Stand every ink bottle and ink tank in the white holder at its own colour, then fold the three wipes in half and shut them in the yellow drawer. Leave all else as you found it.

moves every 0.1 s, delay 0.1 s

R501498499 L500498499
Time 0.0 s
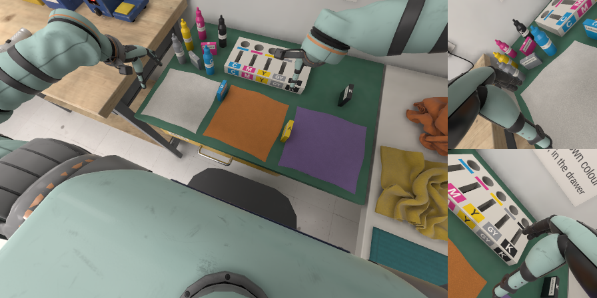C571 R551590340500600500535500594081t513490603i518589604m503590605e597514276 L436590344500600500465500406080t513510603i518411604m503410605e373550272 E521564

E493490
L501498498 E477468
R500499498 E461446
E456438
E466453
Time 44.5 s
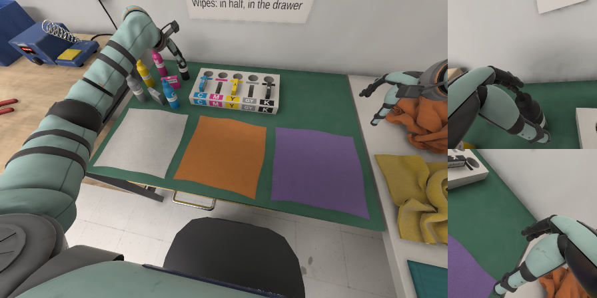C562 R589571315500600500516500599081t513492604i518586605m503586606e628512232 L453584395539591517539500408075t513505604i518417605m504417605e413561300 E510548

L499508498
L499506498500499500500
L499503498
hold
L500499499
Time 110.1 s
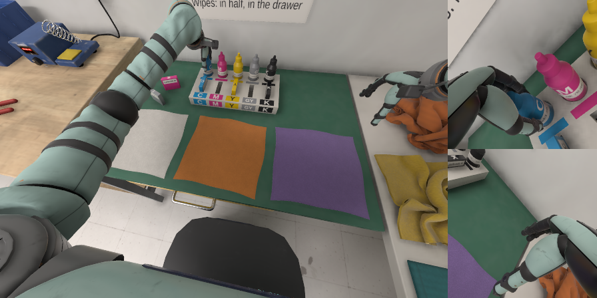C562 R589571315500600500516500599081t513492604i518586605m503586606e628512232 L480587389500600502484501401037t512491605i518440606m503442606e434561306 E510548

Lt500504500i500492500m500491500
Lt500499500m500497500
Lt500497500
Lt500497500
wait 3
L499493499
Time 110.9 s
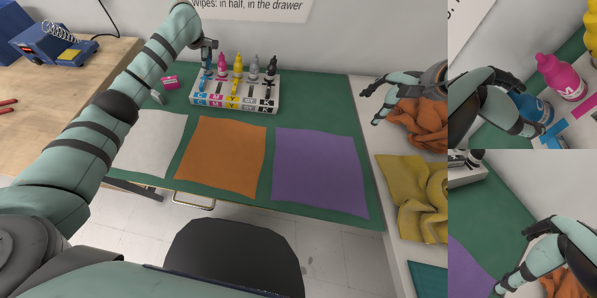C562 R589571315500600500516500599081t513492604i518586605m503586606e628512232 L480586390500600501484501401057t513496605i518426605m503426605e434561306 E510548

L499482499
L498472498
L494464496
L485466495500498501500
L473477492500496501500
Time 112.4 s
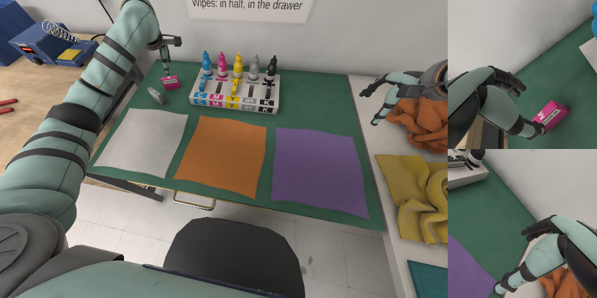C562 R589571315500600500516500599081t513492604i518586605m503586606e628512232 L443583380492600499519500402057t513495605i518426605m503426605e412562299 E510548

L497512498
L499504499
hold
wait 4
L501498499
hold
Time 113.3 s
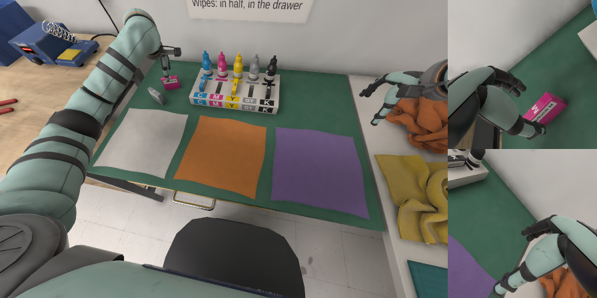C562 R589571315500600500516500599081t513492604i518586605m503586605e628512232 L441588380491600498519500402057t513495605i518426605m503426605e410565297 E510548

hold
hold
Le497491501
Le492481502
Le491477502
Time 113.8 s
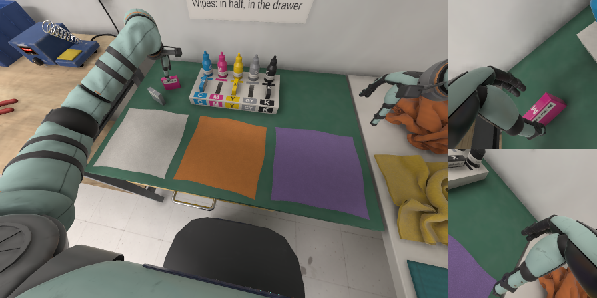C562 R589571315500600500516500599081t513492604i518586605m503586606e628512232 L442588380491600498519500402057t513495605i518426605m503426605e409564298 E510548

Le492476502
Le494475502
Le497480502
hold
L500498499500500500500
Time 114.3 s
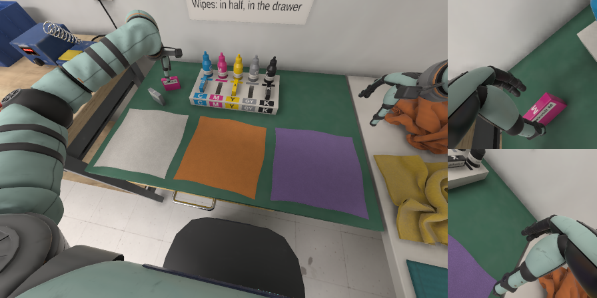C562 R590571316500600500516500599081t513492604i518586605m503586606e628512232 L442588380491600498519500402057t513495605i518426605m503426605e404551298 E510548

hold
hold
L499501499t500495500i500505500m500506500
L499504499t500490500i500511500m500511500
L499506498t500489500i500512500m500512500
L499507498t500498500i500503500m500501500
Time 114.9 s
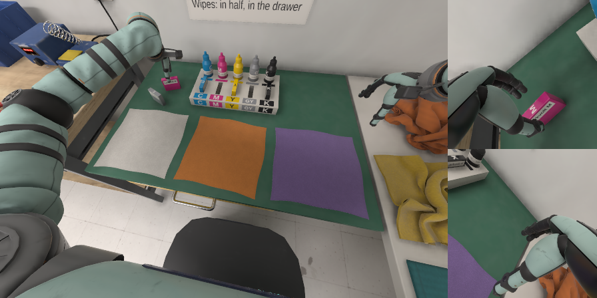C562 R589571316500600500516500599081t513492604i518586605m503586606e628512232 L442590380491600498519500402044t513490605i518433606m504433605e404551298 E510548

L499507499t500495499i499503499m500502499
L499507499t500499500i500503500m500503500
L499506499t500496500
L500503499t500498500i500501500m500500501
L500500499t500489498i500506499m500502499
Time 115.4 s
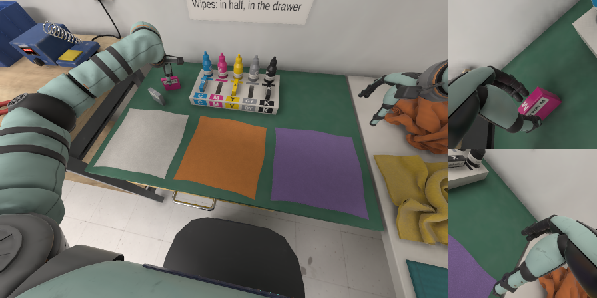C562 R590571316500600500516500599081t513492604i518586605m503586606e628512232 L441594380491600498519500402033t513484605i518439605m504438605e404553298 E510548

L500499499t500499500i500501500m500501500
Lt500493499i500505499m500504499
Lt500503501i500498501m500501501
Lt500500501i500502500m500502500
Lt500498500i500503500m500504500
Lt500496500i500505500m500505500
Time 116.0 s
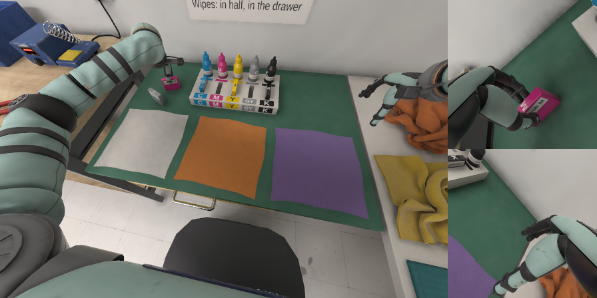C562 R590571316500600500516500599081t513492604i518586605m503586606e628512232 L441595380491600498519500402026t513480605i518442605m504441605e404554298 E510548

Lt500495500i500504500m500505500
Lt500496500i500504500m500505500
Lt500496500i500505500m500505500
Lt500496500i500505500m500505500
Lt500496500i500505500m500505500
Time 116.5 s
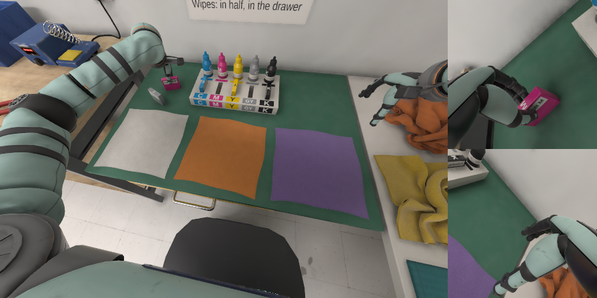C562 R590571316500600500516500599081t513492604i518586605m503586606e628512232 L441595380491600498519500402013t513475605i518449605m504448605e404554298 E510548

Lt500499500i500501500m500501500
Lt500494498i500503499m500501499
Lt501488496i499506497m500502498
Lt501485495i499509497m500504498
Li499509497
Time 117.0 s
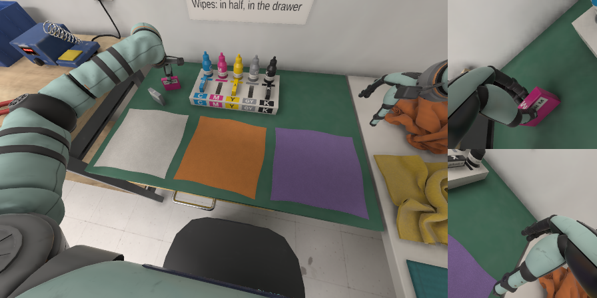C562 R590571316500600500516500599081t513492604i518586605m503586606e628512232 L441595380491600498519500402011t513473604i518450605m504449605e404554298 E510548

Lm500505498
Li500510497
hold
hold
L500487499
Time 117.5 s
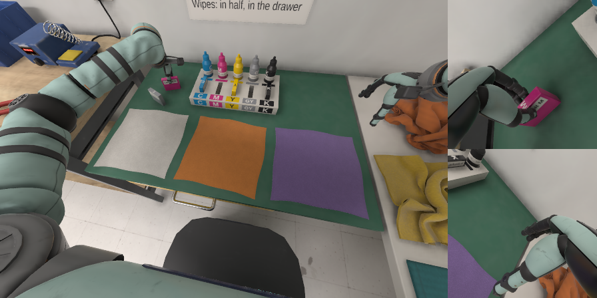C562 R590571316500600500516500599081t513492604i518586605m503586606e628512232 L441595380491600498519500402010t513473604i518450606m503449605e404554298 E510548

L500475498500501499500
L504470496500506499500
L508470494501512500500
L510475492501515500500
L511483492500517500500
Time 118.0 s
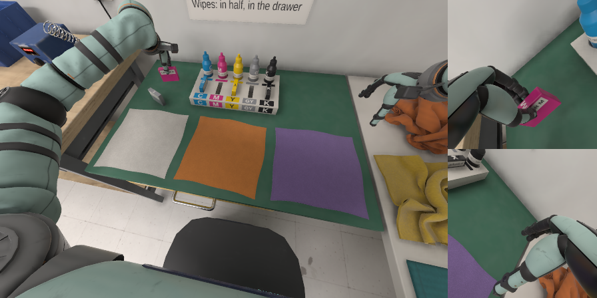C562 R589571316500600500516500599081t513492604i518586605m503586606e628512232 L444582379491600500506501400010t513473604i519451606m503449605e403549297 E510548

L513488492500518500500
L513491492500518500500
L514493492500517499500
L515493491501517499500
L515494491501518500500
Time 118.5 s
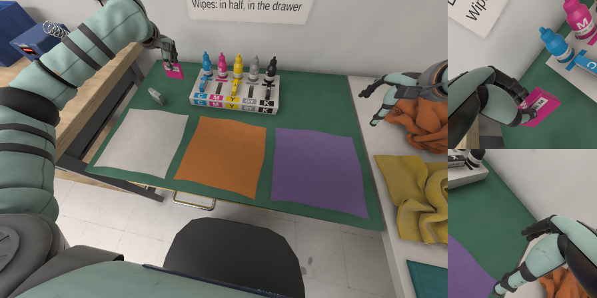C562 R590571316500600500516500599081t513492604i518586605m503586606e628512232 L452577375492600503473501404010t513473604i519451606m503449605e400548296 E510548

L515495491500518500500
L517496491500517499500
L517496491500517499500
L517496492500518500500
L518497492500518500500
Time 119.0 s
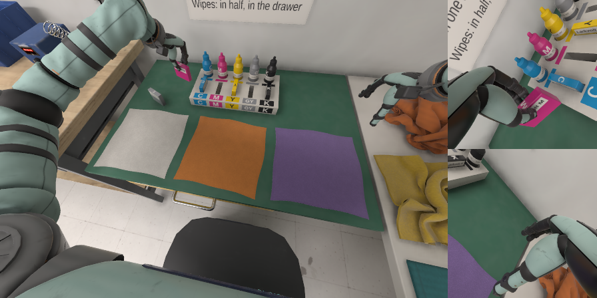C562 R590571316500600500516500599081t513492604i518586605m503586606e628512232 L461575371494600506442502418010t513473604i519451606m503449605e401549296 E510548

L517497492500517499500
L517497493500517499500
L517497494501518500500
L517498495501518500500
L516499496500517499500
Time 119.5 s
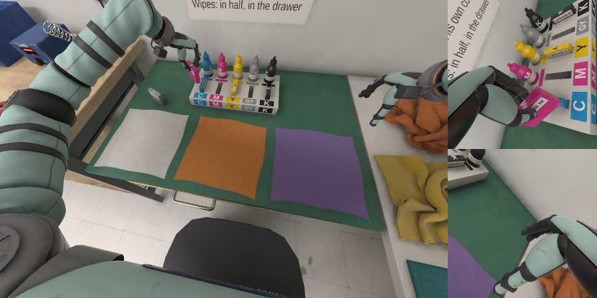C562 R590571316500600500516500599081t513492604i518586605m503586606e628512232 L471575368497600509418502443010t513473604i519451606m503449605e405551299 E510548

L515499496500517499500
L513499497500518500500
L513500498500518500500
L513501499501517500500
L513502499501517500500
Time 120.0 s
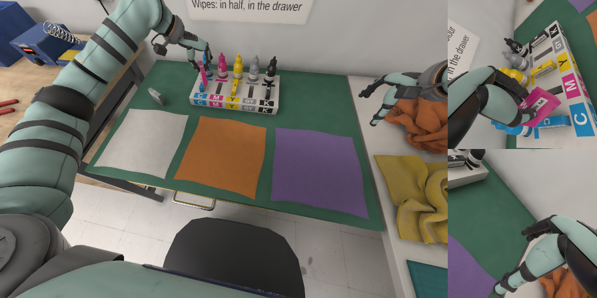C562 R589571316500600500516500599081t513492604i518586605m503586605e628512232 L479575367500600509404503474010t513473604i519451606m503449605e413553303 E510548

L513503499500518499500
L514504500500518499500t502487496i498510496
L516508500501517500500
L517511500501516500500
L514513500501512500500
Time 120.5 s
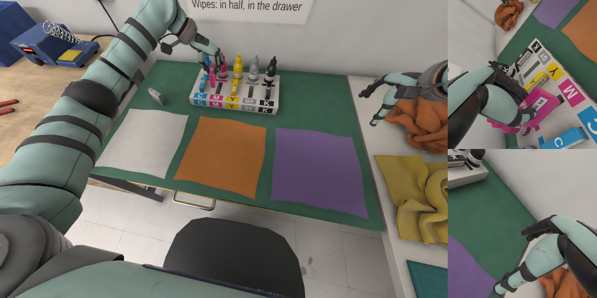C562 R589571316500600500516500599081t513492604i518586605m503586606e628512232 L488579367505599509400504508010t513473604i517451605m503450605e426554307 E510548

L510512499501508500500
L504506498
hold
hold
L499498499500500500500
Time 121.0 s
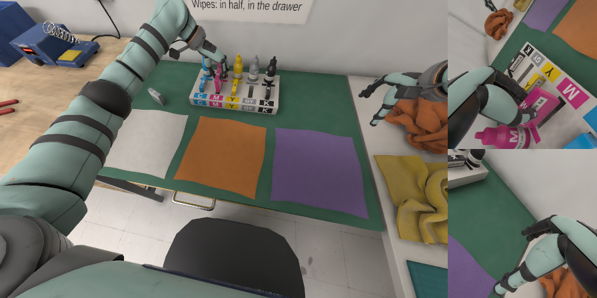C562 R589571315500600500516500599081t513492604i518586605m503586605e628512232 L491584368505599509402504518010t513473604i517451605m503450605e433555308 E510548

hold
L499500499499501500500
L499502498498502501500
L499503498498502501500
L499504499
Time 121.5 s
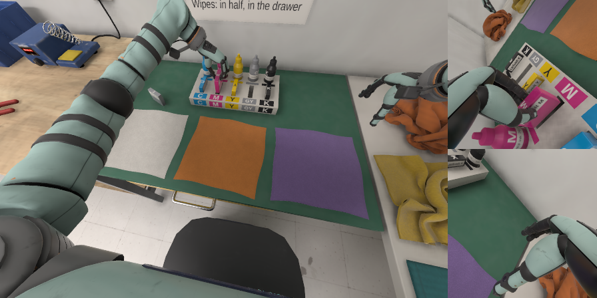C562 R589571315500600500516500599081t513492604i518586605m503586606e628512232 L491585368505600507402503520010t513473604i517451605m503450605e434554308 E510548

L499504499
L499503498
L499504498
L499506500
L499499500
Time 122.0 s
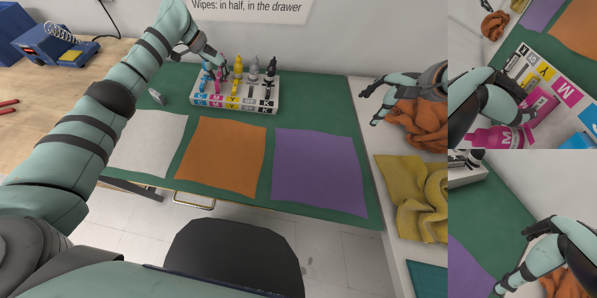C562 R590571316500600500516500599081t513492604i518586605m503586606e628512232 L491587368505600507402503521010t514473604i517451605m503450605e435555309 E510548

Lt499487495m500503499
hold
hold
hold
hold
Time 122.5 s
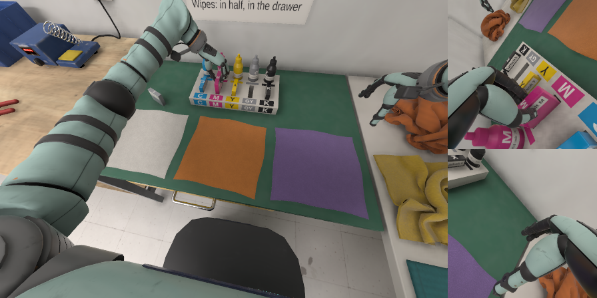C562 R589571316500600500516500599081t513492604i518586605m503586606e628512232 L491587368505600507402503520010t513473604i517451605m503450605e435555308 E510548

hold
L499498499500501501500
L499498498
L500498498499500501500
L499498498498500501500
L499499499
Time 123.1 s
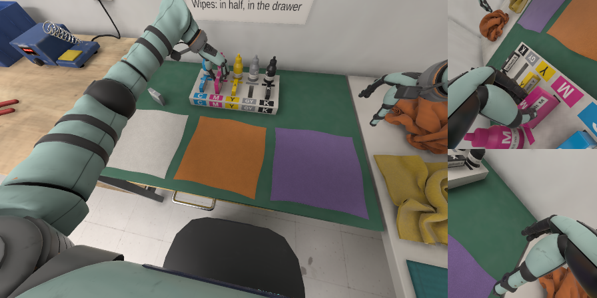C562 R589571316500600500516500599081t513492604i518586605m503586606e628512232 L491587367503600506402502521010t513473604i517451605m503450605e436554308 E510548

L500501500498500500500
L500502500498500500500t499487496
L499503500498500500500
L499503500498500501500
L499503499
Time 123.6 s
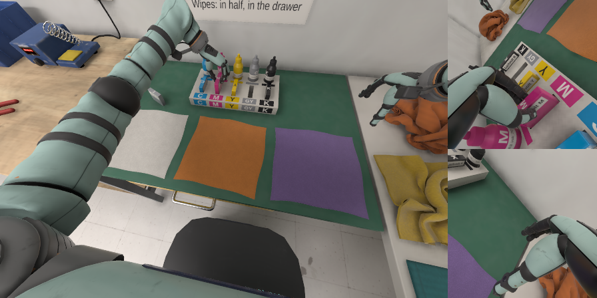C562 R589571316500600500516500599081t513492604i518586605m503586605e628512232 L491588368503600502402503521010t512473604i517451605m503450605e439553309 E510548

L499503498500500500500
L499504498
L499504498
L499504499
L499504499
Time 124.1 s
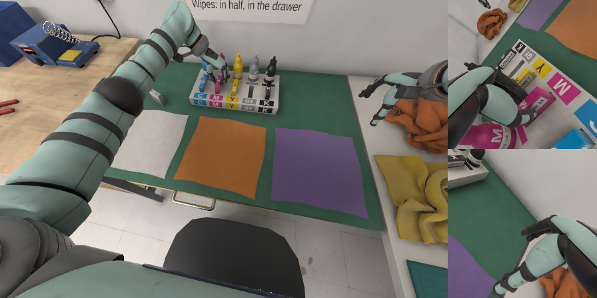C562 R589571316500600500516500599081t513492604i518586605m503586606e628512232 L491591368502600501402502521010t512473604i517451605m503450605e440554309 E510548

L499504498
L499504498
hold
hold
Lt499490497i500507497m501503499
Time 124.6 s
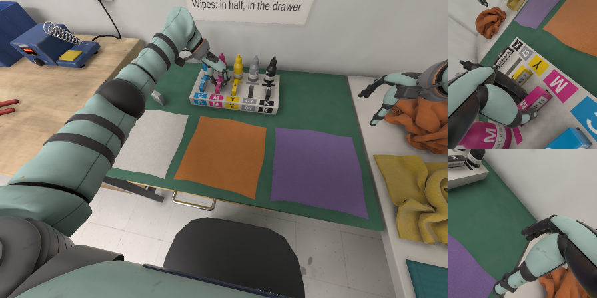C562 R589571316500600500516500599081t513492604i518586605m503586606e628512232 L492594368502600501402502521010t513473604i517451605m503450605e441555309 E510548

Lt500497499i500502499m500501500
Lt500501500i500499500m500499500
Lt500501500i500499500
Lt500502500i500498500m500498500
Lt500502500i500498500m500497500
Lt500506500i500493500m500493500
Lt500510500i500488500m500489500
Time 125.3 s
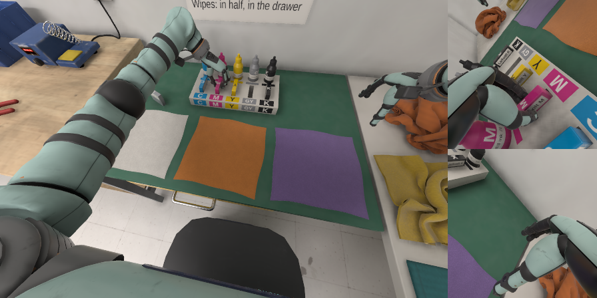C562 R589571315500600500516500599081t513492604i518586605m503586606e628512232 L492594368502600501402502521016t513476604i517448605m503447605e441555308 E510548

Lt500507500i501490500
hold
hold
Lt500501500
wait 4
L499497498
L499488498
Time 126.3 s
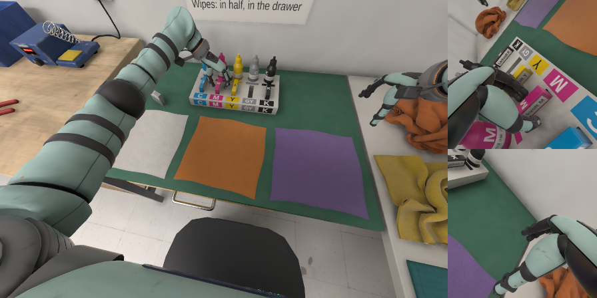C562 R589571315500600500516500599081t513492604i518586605m503586606e628512232 L492594368502600501402502521035t512484604i518437605m503437605e441555308 E510548

L497478498500499500500
L487474495501494500500
L477475491501489500500
L470483490501486501500
L469490491502484501500
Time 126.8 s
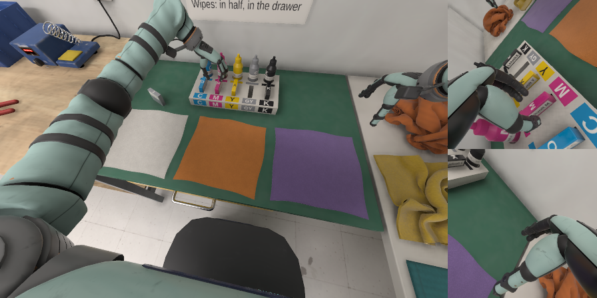C562 R589571315500600500516500599081t513492604i518586605m503586606e628512232 L486584367502600502401501512035t512484604i518437605m503437605e430554307 E510548

L470495493502484500500
L471497494501484501500
L472498495501484501500
L473498496502485501500
L473497497502485501500
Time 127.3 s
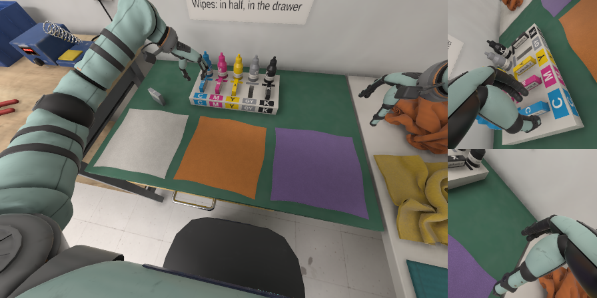C562 R589571316500600500516500599081t513492604i518586605m503586605e628512232 L470581363498600506402499481035t512484604i518437605m503437605e409557300 E510548

L473497497502484501500
L474498498502484501500
L473499498502484501500
L472499498501484501500
L470498498501484501500
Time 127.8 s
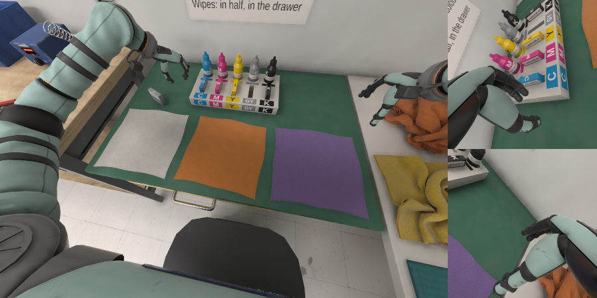C562 R590571316500600500516500599081t513492604i518586605m503586606e628512232 L455581362494599509412499452035t512484604i518437605m503437605e396555291 E510548

L468498498502484501500
L467500497502484501500
L467509497502486501500
L469517498502488501500
L477516499501491501500
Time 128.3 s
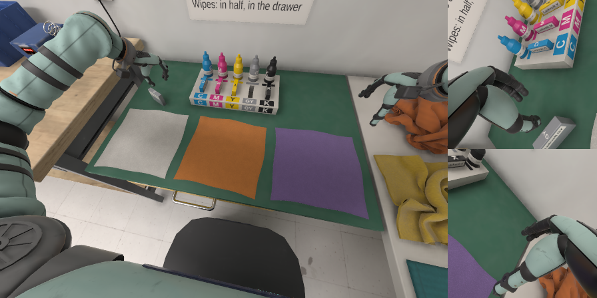C562 R590571316500600500516500599081t513492604i518586605m503586606e628512232 L438583361490599510430500428035t512484604i518437605m503437605e385552281 E510548

L486511499500495501500
L494505499
L498500499500499500500
L500499498
hold
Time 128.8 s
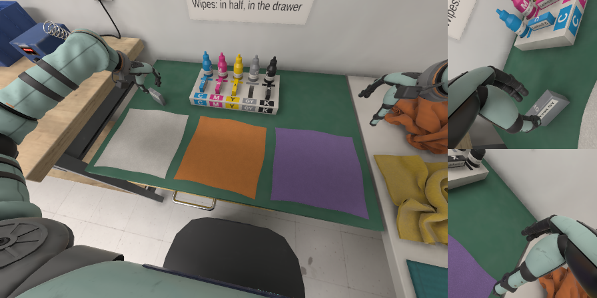C562 R590571316500600500516500599081t513492604i518586605m503586606e628512232 L430589361488599509438500422035t512484604i518437605m503437605e382553278 E510548

Lt500498500i500502500m500502500
L500501499t500497500m500501500
L501505499501500501500t500498500m500502500
L501509499t500497500i500502500
L501510498t501492499i500506499m500503499
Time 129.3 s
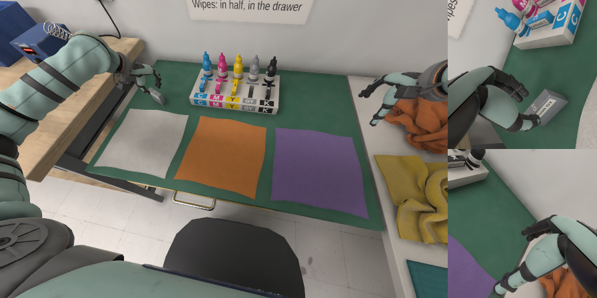C562 R590571316500600500516500599081t513492604i518586605m503586606e628512232 L430590361488599510438500422031t513482604i518439605m503438605e382553277 E510548

L501508498500499500500t500498500i500501500m500501500
L501505499t500502500i500499500
hold
hold
hold
